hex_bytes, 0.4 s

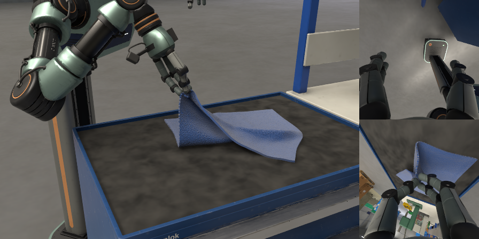R 7 256 792, 48 86 -16, -39 38 84, 0, tips 0 -9 146, 12 7 147, -12 3 148. L 66 130 1505, 0 100 0, -35 0 -94, 126, tips 0 75 145, 12 -74 147, -12 -74 147. Camera 1350, 0 39 92, 100 1 0

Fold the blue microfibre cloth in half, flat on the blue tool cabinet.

83499F85D8567F05F4FF2800800800800800800800800800800800800800800800000800800800800800800800800800
